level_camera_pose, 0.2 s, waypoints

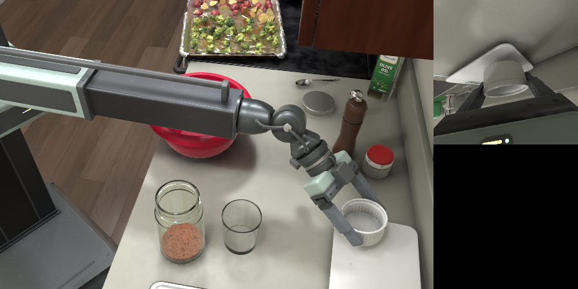R 299 756 509, 62 59 -52, 64 0 77, 88. Camera 821, 0 72 69, 100 0 0
R575689377562559448564500577088

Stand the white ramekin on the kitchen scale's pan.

R579690370567560458553500585078
